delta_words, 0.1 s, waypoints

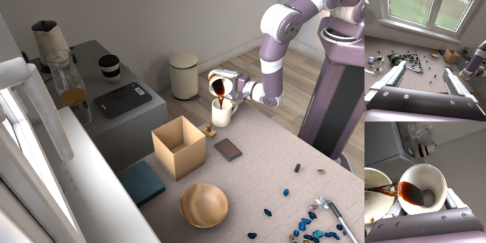R 119 626 899, -80 11 60, -2 -99 15, 75. L 673 443 522, -88 29 -38, -43 -10 90, 94. Camera 781, -3 68 73, 100 5 0

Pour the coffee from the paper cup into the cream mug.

R up 1 near 1 tipaway 3 ccw 1 close 1 L away 1 tipaway 0
